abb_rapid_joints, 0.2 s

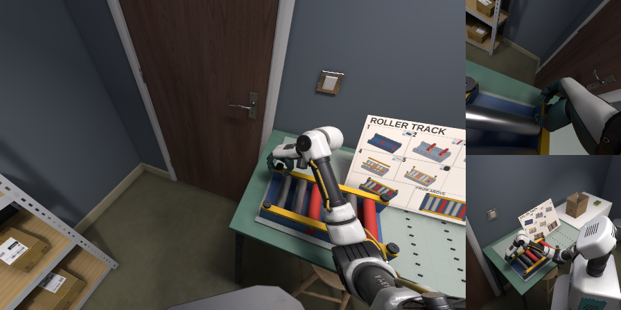R joints 21 25 104 47 -91 -28, 500 -283 98, 0 0 -100, 76 65 0, 32, tips 16 24 124, 24 70 126, 6 71 125, -10 40 66, -22 39 59. Torso joints 448. Base. Camera 70 -19 654, 69 -14 -71, -20 -98 0
MoveAbsJ [20.5,24.9,103.6,47.3,-90.5,-28.0], vmax, fine, tool0;
g_MoveTo 32.2;
Set_thumb [16.2,23.6,124.4];
Set_index [23.7,70.5,125.5];
Set_middle [6.2,71.0,125.0];
Set_ring [-9.8,40.1,65.9];
Set_little [-21.8,38.8,59.2];
Set_torso [448.0];
Set_base [0.0,0.0,0.0];

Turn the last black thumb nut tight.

MoveAbsJ [23.7,28.1,96.9,50.9,-88.7,-31.3], vmax, fine, tool0;
g_MoveTo 32.9;
Set_thumb [15.3,23.3,124.3];
Set_index [23.9,69.8,125.2];
Set_middle [6.1,71.2,125.0];
Set_ring [-9.9,40.3,65.8];
Set_little [-21.6,38.8,59.2];
Set_base [0.0,0.1,0.0];
